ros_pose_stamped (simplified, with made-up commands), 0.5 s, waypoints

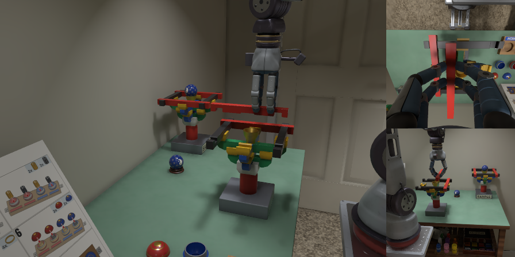R 611 -132 1056, 0 -1 -100, -3 100 -1, 12, tips 19 -13 146, 18 15 146, -18 14 146, -18 -14 146. Base. Camera 494 672 1263, 35 -88 -32, -93 -36 -2
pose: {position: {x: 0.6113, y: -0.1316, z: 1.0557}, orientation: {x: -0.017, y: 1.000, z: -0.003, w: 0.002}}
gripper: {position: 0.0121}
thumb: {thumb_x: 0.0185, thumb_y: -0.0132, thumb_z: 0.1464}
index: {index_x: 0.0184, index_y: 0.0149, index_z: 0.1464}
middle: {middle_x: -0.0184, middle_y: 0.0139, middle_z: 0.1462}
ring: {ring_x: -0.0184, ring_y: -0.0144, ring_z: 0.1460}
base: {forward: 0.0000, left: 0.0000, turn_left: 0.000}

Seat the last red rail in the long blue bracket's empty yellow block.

pose: {position: {x: 0.5965, y: -0.0268, z: 1.0375}, orientation: {x: -0.021, y: 1.000, z: 0.003, w: 0.003}}
gripper: {position: 0.0000}
thumb: {thumb_x: 0.0185, thumb_y: 0.0035, thumb_z: 0.1388}
index: {index_x: 0.0184, index_y: -0.0089, index_z: 0.1350}
middle: {middle_x: -0.0184, middle_y: -0.0082, middle_z: 0.1361}
ring: {ring_x: -0.0184, ring_y: 0.0077, ring_z: 0.1356}
base: {forward: 0.0001, left: 0.0000, turn_left: 0.000}
